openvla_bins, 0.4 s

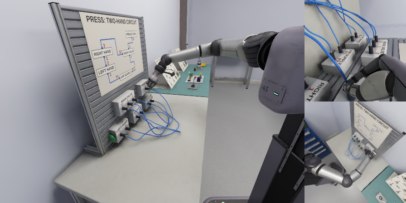R -15 -83 865, -43 70 56, -36 44 -82, 0, tips 15 34 104, 14 44 105, 5 37 55, -8 34 49. Base. Camera 479, -8 -89 -44

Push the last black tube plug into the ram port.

158 117 119 128 128 128 83 127 104 130 126 152 130 128 129 133 128 128 133 128 128 128
